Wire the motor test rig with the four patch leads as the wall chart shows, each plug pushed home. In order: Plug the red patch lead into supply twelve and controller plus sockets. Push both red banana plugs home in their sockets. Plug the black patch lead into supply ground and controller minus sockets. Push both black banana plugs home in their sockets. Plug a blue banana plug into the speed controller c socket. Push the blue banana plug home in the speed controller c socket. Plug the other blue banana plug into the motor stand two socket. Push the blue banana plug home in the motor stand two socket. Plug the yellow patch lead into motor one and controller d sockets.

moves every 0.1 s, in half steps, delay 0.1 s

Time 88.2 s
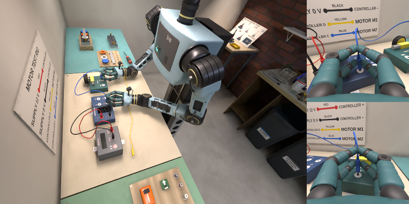C547 R444653438416488447446500584000t519493630i519506630m481511632r481488632e536611503 L463653387401499489489509599000t518505630i519494631m481493631r481514631e579627355

hold
R500500498
R502500500
hold
R504502501
R504502501
R504502501
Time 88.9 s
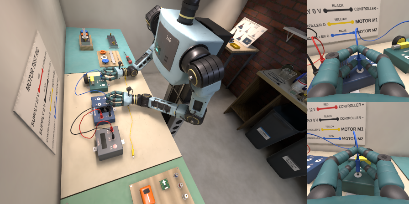C547 R444653438416488447446500584000t519493630i519506630m481511632r481488632e537611503 L463653387401499489489509599000t518505630i519494631m481493631r481514631e579627355

hold
hold
hold
hold
R502502500
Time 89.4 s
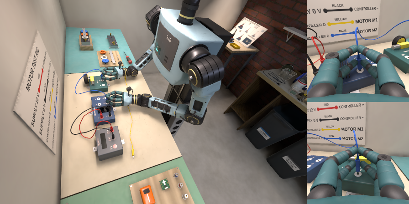C547 R444653438416488447446500584000t519493630i519506630m481511632r481488632e537611503 L463653387401499489489509599000t518505630i519494631m481493631r481514631e579627355

R502504500
hold
hold
R500504498
hold
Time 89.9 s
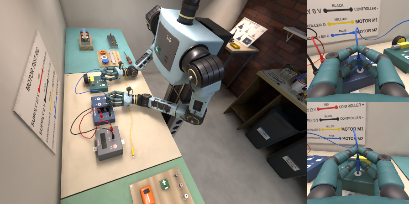C547 R445653438416488447446500584000t519493630i519506630m481511632r481488632e537611503 L463653387401499489489509599000t518505630i519494631m481493631r481514631e579627355

R500504498
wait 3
Rt500502499i500496499
Rt500503499
hold
hold
Rt500502499 Lt500491495i500516491m500517491r500481492
